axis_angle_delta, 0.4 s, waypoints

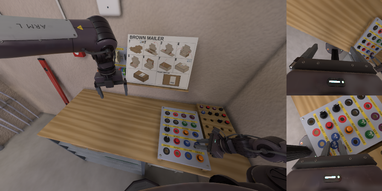R 284 -373 138, 41 40 -82, 71 -71 0, 26. L 513 65 400, 0 0 -100, 0 -100 0, 110. Base. Camera 135 -18 733, 71 -13 -69, -18 -98 0

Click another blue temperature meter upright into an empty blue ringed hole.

right position: -3.1 5.0 -1.2; rotation: 0.00 0.02 1.00 2.8; gripper: 0.0
left position: 0.0 0.0 0.0; rotation: -0.26 -0.96 -0.04 0.1
base: 0.0 0.0 0.0
